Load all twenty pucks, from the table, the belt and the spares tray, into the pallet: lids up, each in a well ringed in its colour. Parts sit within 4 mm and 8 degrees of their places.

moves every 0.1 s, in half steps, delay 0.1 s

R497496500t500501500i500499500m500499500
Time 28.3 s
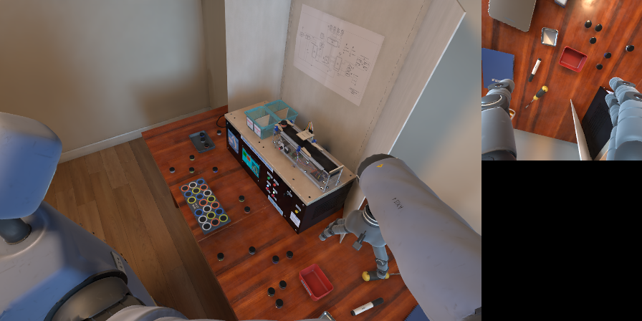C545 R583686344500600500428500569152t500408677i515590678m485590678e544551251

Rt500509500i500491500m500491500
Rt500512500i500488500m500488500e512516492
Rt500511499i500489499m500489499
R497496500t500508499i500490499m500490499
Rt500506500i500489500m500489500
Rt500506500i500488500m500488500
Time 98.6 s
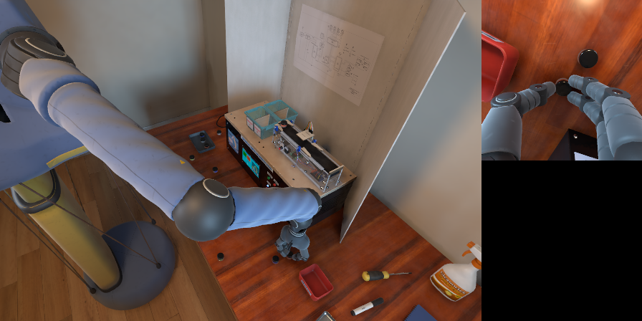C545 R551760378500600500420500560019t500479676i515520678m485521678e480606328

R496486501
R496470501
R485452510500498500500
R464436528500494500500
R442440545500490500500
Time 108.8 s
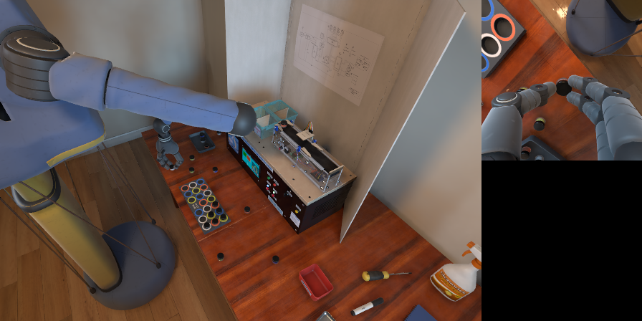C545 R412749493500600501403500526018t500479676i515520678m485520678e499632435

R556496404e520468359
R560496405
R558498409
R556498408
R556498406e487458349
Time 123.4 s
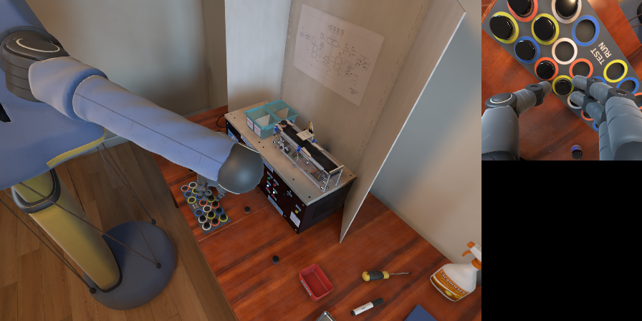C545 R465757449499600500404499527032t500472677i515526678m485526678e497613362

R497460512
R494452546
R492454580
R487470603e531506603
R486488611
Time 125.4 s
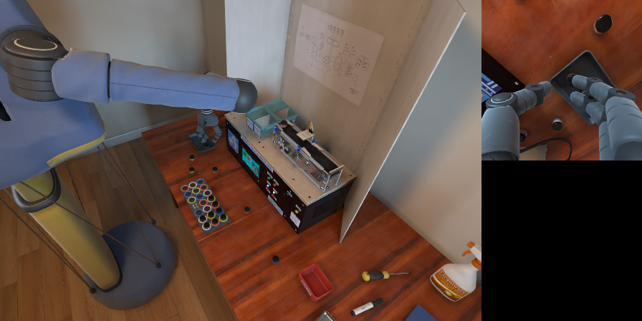C545 R457747547500600500403500526032t500472677i515526678m485526678e498621456

R535498605
R544504600
R543512588
R529522558
R515526528502498498500
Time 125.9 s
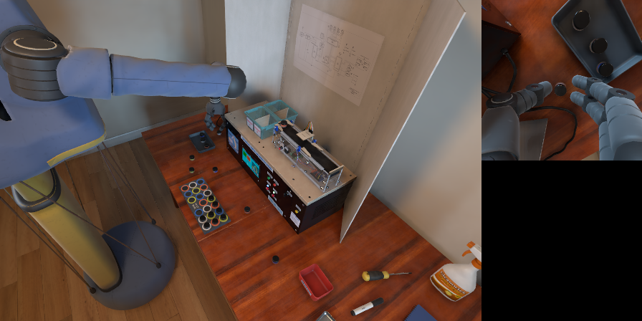C545 R466749574499600499403500526032t500472677i515526678m485526678e488620477

R503518506
R500504500
hold
hold
hold
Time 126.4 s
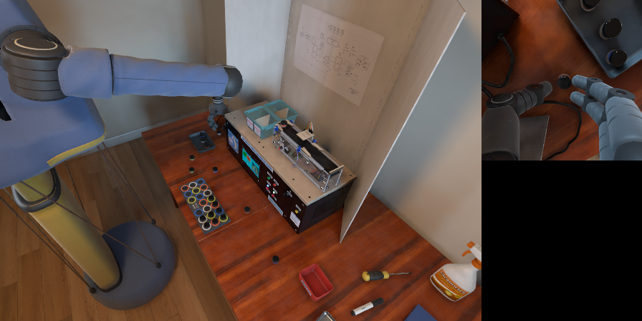C545 R468753578500600500403500525032t500472677i515526678m485526678e486622480

hold
R496498499
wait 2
R498500500
R496510499
R494522501
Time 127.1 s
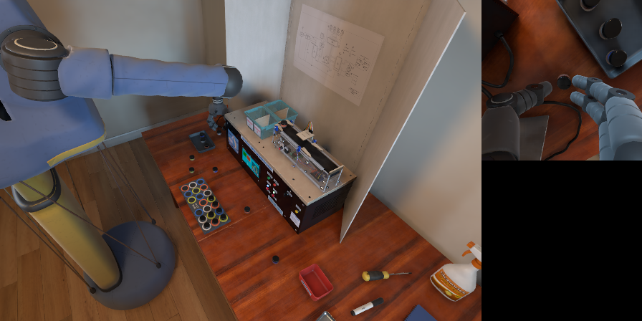C545 R468753578500600500403500525032t500472677i515526678m485526678e486622480

R494528501
R498528500
R498516500
hold
hold
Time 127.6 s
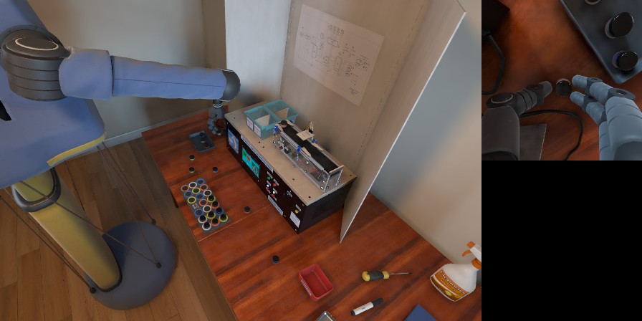C545 R468760578500600500403500525032t500472677i515526678m485526678e484626481

R498498500
Rt500504500i500496500m500495500
Rt500512500i500488500m500488500
Rt500502499i500497499m500497499
Rt500502500i500497500m500497500
Rt500503499i500498499m500497499
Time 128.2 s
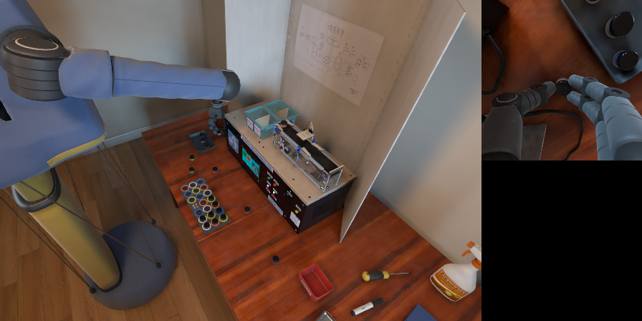C545 R468760578500600500403500525020t500478677i515520678m485520679e484626481

Rt500507499i500495499m500494499
Rt500509497i500493498m500493498
Rm500493498
R498494500
R496480499
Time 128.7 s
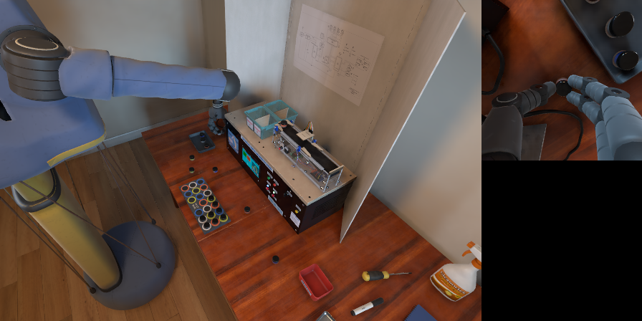C545 R468760578500600500403500525018t500479676i515519678m485520678e484626481

R495462495
R485444476e525468477
R476438451
R463454425
R457478410
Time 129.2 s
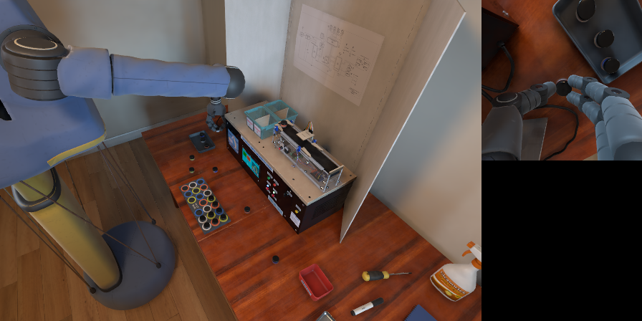C545 R465750573501600501403500525018t500479676i515519678m485520678e489620475

R458494400
R465498397
R477500394e530500419
R489500392e529496415
R498500391e528496409
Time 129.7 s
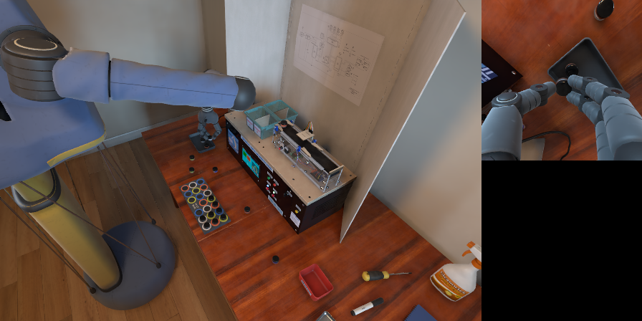C545 R457747547501600501403500525018t500479676i515519678m485520678e498620455

R502498391
R504498392
R504498392
R502500391
R502500391e511490401
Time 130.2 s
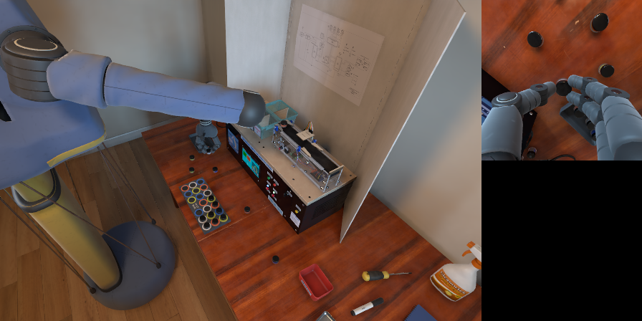C545 R457747518500600501403500525018t500479676i515519678m485520678e504619429

R503498394e509484400
R504496392
R502498391
R503498394
R503498394
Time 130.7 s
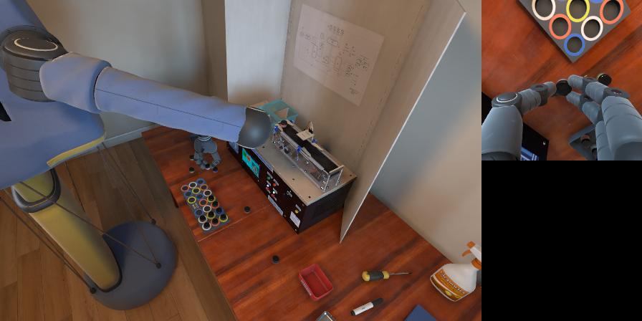C545 R459747489500600501403500525018t500479676i515519678m485520678e506616402

R503498394e486480389
R504500392e482476385
R504498390
R502498391
R504498392498498500500
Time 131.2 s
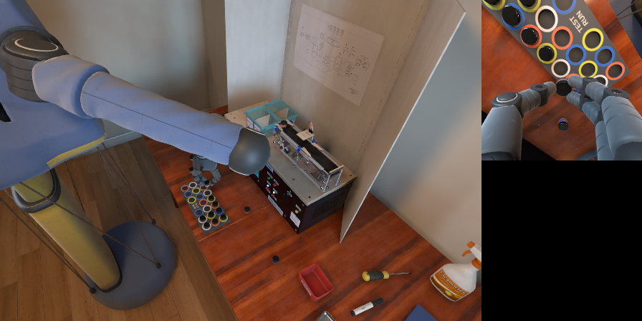C545 R460747461500600500403500525018t500479676i515519678m485520678e501612373

R503504396
R502510404e460474398
R501520432
R500522468
R500516488
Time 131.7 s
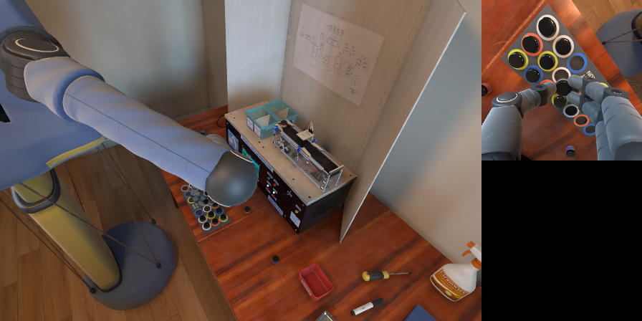C545 R461750436500600500403500524018t500479676i515519678m485520678e492607348

R498504498
hold
hold
hold
hold
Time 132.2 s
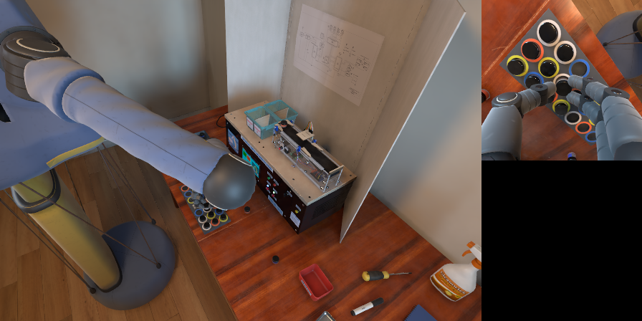C545 R461752434500600500403500524018t500479676i515519678m485520678e492607346

hold
R498500502
R499504506
R499506506
R499508504
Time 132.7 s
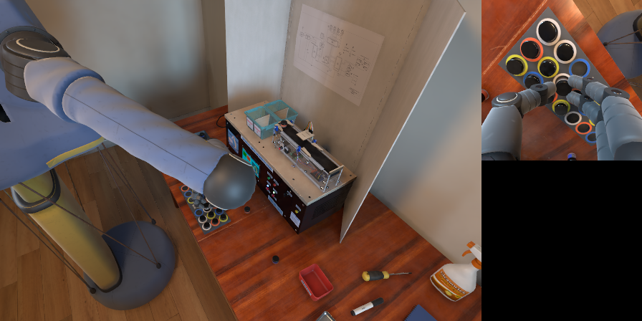C545 R461753435500600500403500524018t500479676i515519678m485520678e492608347

R498508500
R498508500
R498508500
R498510502
R496510501
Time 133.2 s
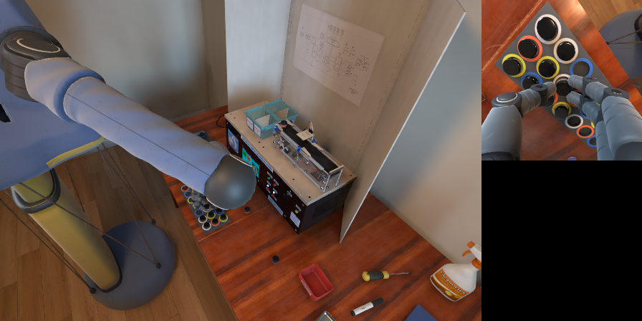C545 R462756435500600500403500524018t500479676i515519678m485520678e492609348

R496508499
R498504500
R498496500
hold
hold
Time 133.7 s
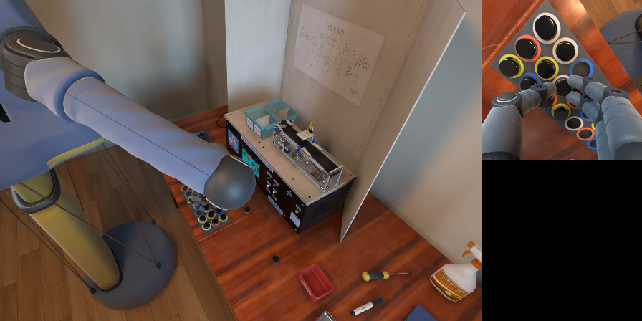C545 R461757435500600500403500524018t500479676i515519678m485520678e492610348

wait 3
Rt500505498i500495498m500495498
Rt500501500i500499500m500499500
Rt500499500i500501500m500501500
Rt500498500i500503500m500503500
Rt500497500i500504500m500504500
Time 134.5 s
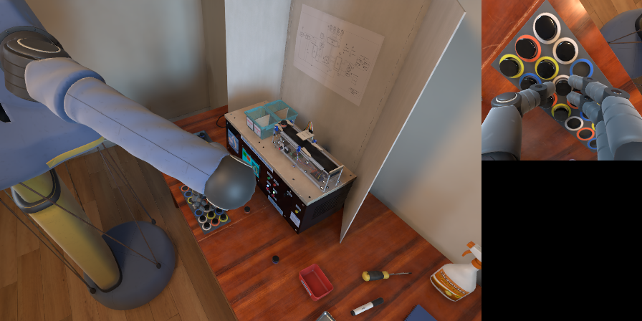C545 R462757435500600500403500524020t500478677i515520678m485520679e492610349

Rt500496500i500505500m500505500
Rm500504500
hold
Rt500499500
Rt500499500
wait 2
R498492500
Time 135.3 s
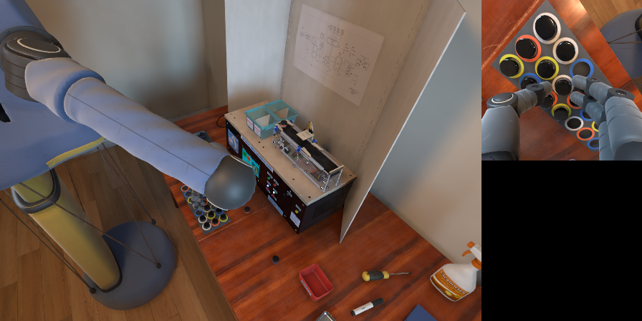C545 R462757435500600500403500524031t500473677i515526678m485526678e492610349

R500476498
R507460493
R532450472
R559454451
R579472433
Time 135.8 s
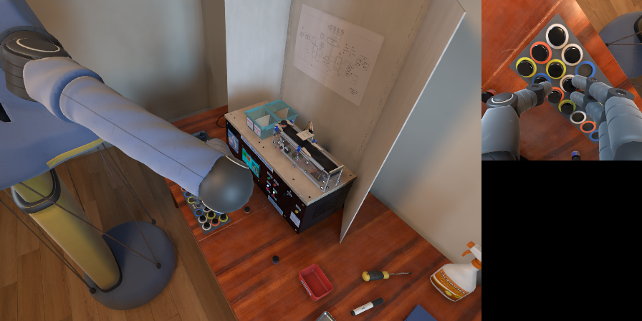C545 R467749431500600500403500524031t500473677i515526678m485526678e490606343

R584490428
R588496428e465464439
R587496430e470466450
R588496428500502498500e470470454
R586496426
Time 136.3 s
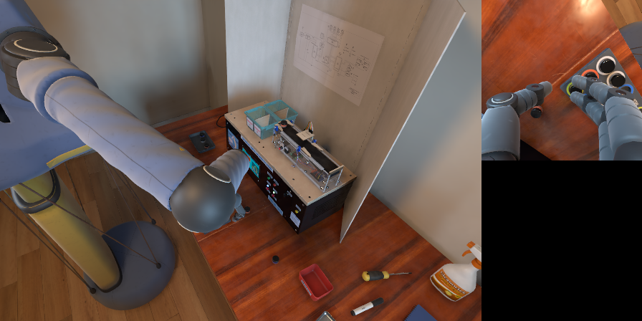C545 R489747412499600500403499524031t500473677i515526678m485526678e481596327

R588496426
R588498428
R586498428
R588496426
R586496426
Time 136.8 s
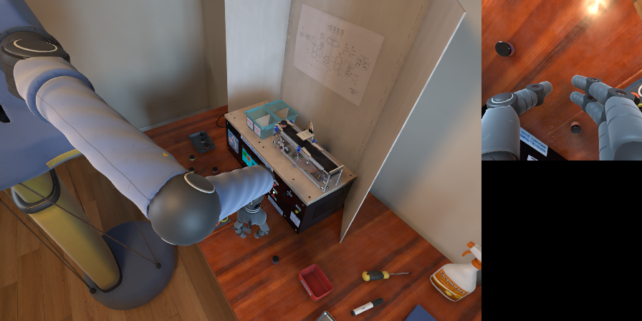C545 R513747393499600500403499525031t500473677i515526678m485526678e475591318

R586498428
R585502430
R576510437e514506516
R550522456e518508520
R523526479
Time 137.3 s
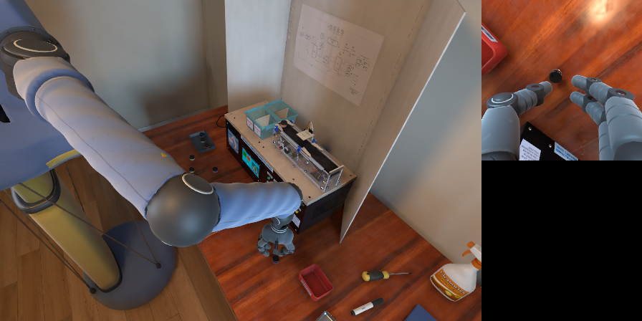C545 R535750375499600501403499525031t500473677i515526678m485526678e474591318

R505516493
R498502500
hold
hold
hold
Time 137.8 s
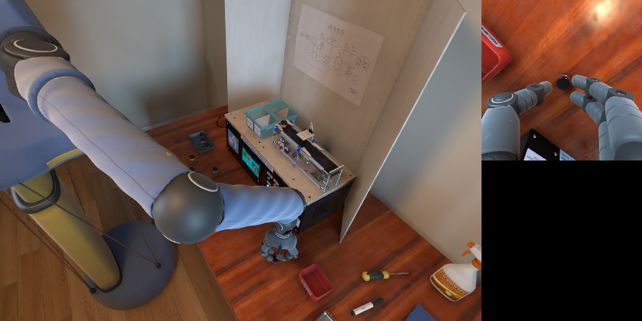C545 R537753373500600500403500525031t500472677i515526678m485526678e476592319

R498498502
hold
R498496502
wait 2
R496498501
R496510501
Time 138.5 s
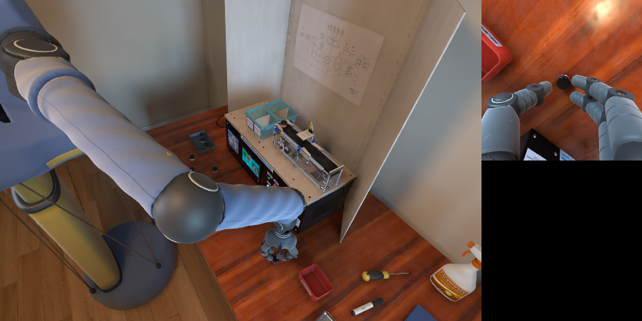C545 R537753373500600500403500525031t500472677i515526678m485526678e476592320

R498522502
R498528502
R498524500
R496514501
hold
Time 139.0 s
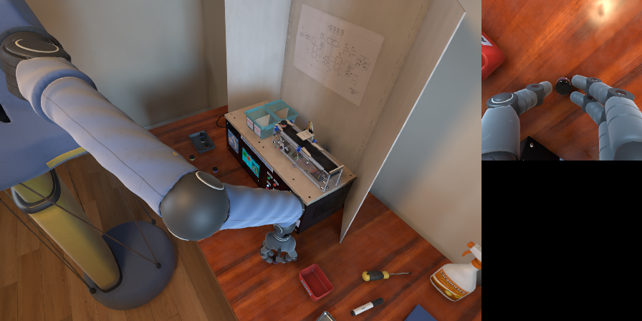C545 R537759373500600500403500525031t500472677i515526678m485526678e478594322

R496496499
hold
hold
hold
Rt500509500i500491500m500491500
Rt500502499i500499499m500498499
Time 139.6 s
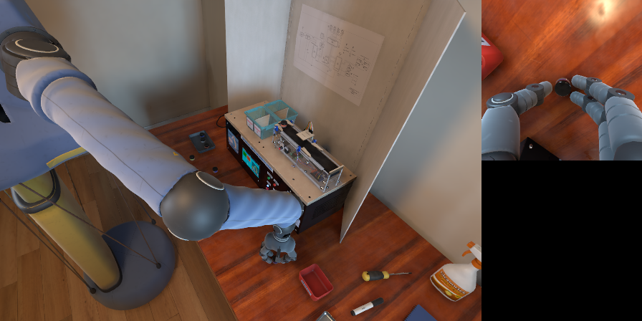C545 R536760373500600500403500525031t500473677i515525678m485526678e478595323

Rt500505499i500496499m500495499
Rt500505500i500495500m500494500
Rt500504500i500496500m500496500
Rt500499500i500501500m500499500
Rt500502498i500499499m500498498
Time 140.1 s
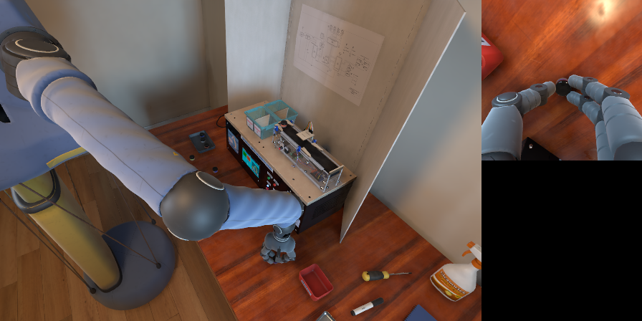C545 R536760373500600500403500525019t500478677i515520678m485520679e478595322

Rt500506498i500497499m500496498
Rt500508497i500495498m500495498
hold
R498486500m500494499
R498470502t500506498m500494498
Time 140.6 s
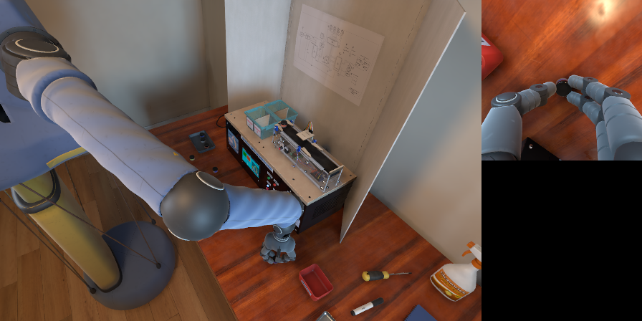C545 R536760373500600500403500525018t500479676i515520677m485520678e478595323

R485452510
R463436524
R439442539
R419466552
R408488561
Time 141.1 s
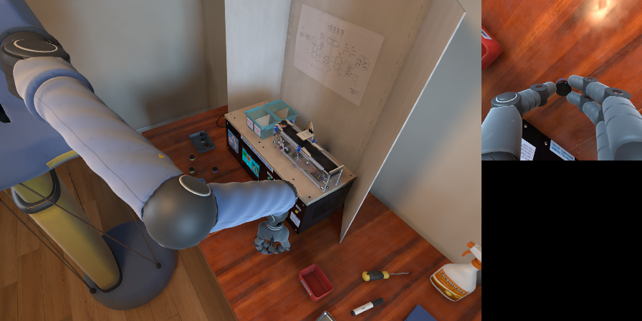C545 R528747379501600500403501525018t500479676i515520677m485520678e473590316

R405496563
R408498561e509500509
R406498561e511502511
R408496561
R404498560
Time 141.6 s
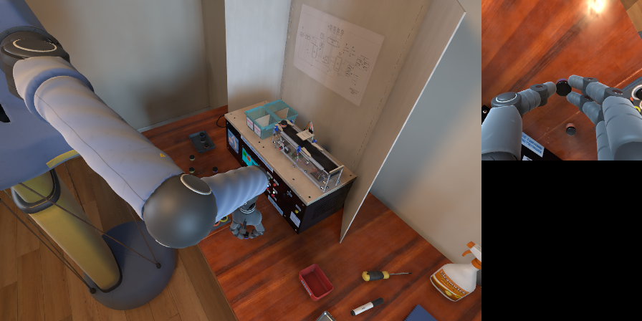C545 R504747395501600500403501525018t500479676i515520677m485520678e473590317

R406498561
R406498561
R405498563
R408498561
R406498561e531520542
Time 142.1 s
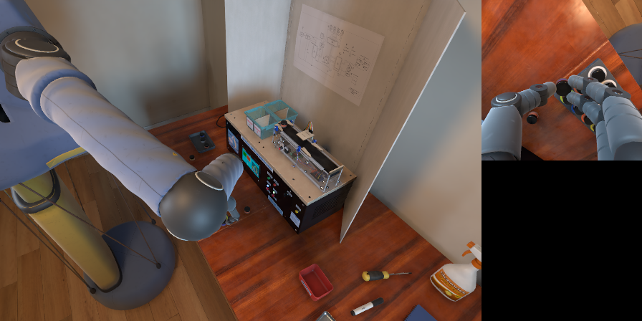C545 R480747411501600500403501525018t500479676i515520677m485520678e478595322

R406498561
R408500561
R410506559500500502500
R426514547
R454524528
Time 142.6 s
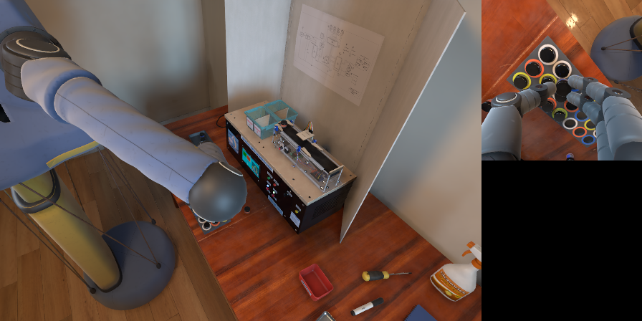C545 R456748427500600500403500525018t500479676i515520677m485520678e487603337

R478522513
hold
hold
hold
hold
